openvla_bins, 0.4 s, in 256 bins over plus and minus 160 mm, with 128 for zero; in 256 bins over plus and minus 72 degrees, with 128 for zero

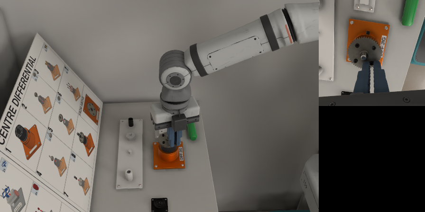R 39 89 990, 2 75 66, 96 -19 19, 5. Base. Camera 794, -2 -76 -65

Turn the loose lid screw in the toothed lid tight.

127 128 128 128 140 138 47 128 128 128
